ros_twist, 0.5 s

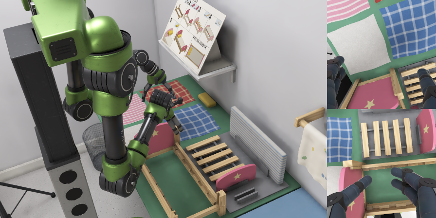R 364 12 244, 35 -3 -94, -1 -100 3, 34, tips 0 -26 145, 12 25 147, -12 25 147. L 394 260 235, 0 0 -100, 90 -43 0, 126, tips 0 75 145, 12 -74 147, -12 -74 147. Base. Camera -116 -1121 1292, 28 74 -61, 91 -41 -8

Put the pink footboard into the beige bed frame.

right_twist: {linear: {x: 0.125, y: -0.173, z: -0.015}, angular: {x: 0.00, y: 0.02, z: 0.00}}
right_gripper: {position: 0.033}
right_thumb: {thumb_x: 0.000, thumb_y: 0.000, thumb_z: 0.000}
right_index: {index_x: 0.000, index_y: 0.000, index_z: 0.000}
right_middle: {middle_x: 0.000, middle_y: 0.000, middle_z: 0.000}
left_twist: {linear: {x: 0.000, y: 0.000, z: 0.000}, angular: {x: 0.00, y: 0.00, z: 0.00}}
left_gripper: {position: 0.126}
left_thumb: {thumb_x: 0.000, thumb_y: 0.000, thumb_z: 0.000}
left_index: {index_x: 0.000, index_y: 0.000, index_z: 0.000}
left_middle: {middle_x: 0.000, middle_y: 0.000, middle_z: 0.000}
cmd_vel: {linear: {x: 0.000, y: 0.000}, angular: {z: 0.000}}
